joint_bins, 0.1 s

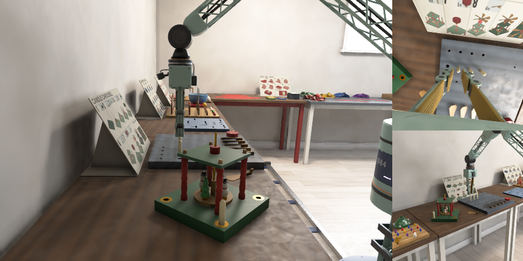R joints 4 50 81 1 49 -5, 936 -53 132, 0 2 -100, 1 -100 -2, 28. Torso joints 149. Camera 917 1035 381, -4 -97 -22, -100 3 3

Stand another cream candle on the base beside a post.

128 130 129 127 124 128 40 128
